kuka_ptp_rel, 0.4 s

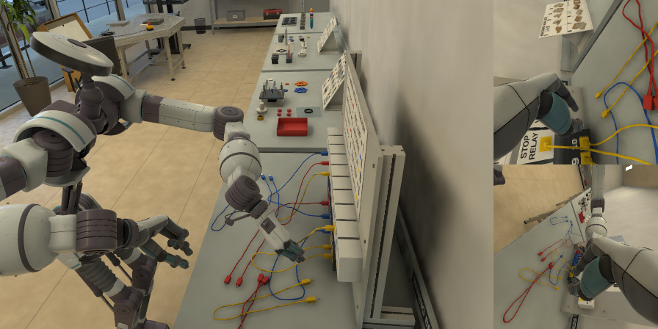R joints 90 106 -68 120 136 -46 -105, 535 -476 1142, 64 4 -76, 1 100 6, 8, tips 21 38 153, 23 79 155, 8 54 93. L joints 101 5 -92 84 29 -59 18, 812 -270 976, 59 24 -77, -43 90 -5, 9, tips 22 -37 153, 23 -79 155, 9 -54 93. Torso joints 481. Base. Camera 837 -1181 1830, -15 85 -50, 99 14 -6

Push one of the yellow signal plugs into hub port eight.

R: PTP_REL {A1 0.03, A2 0.08, A3 -0.04, A4 0.05, A5 0.06, A6 0.01, A7 -0.06}
R: GRIP(8.6)
L: PTP_REL {A1 -3.00, A2 -1.93, A3 -0.71, A4 -5.78, A5 -2.36, A6 3.70, A7 -0.41}
L: GRIP(9.0)
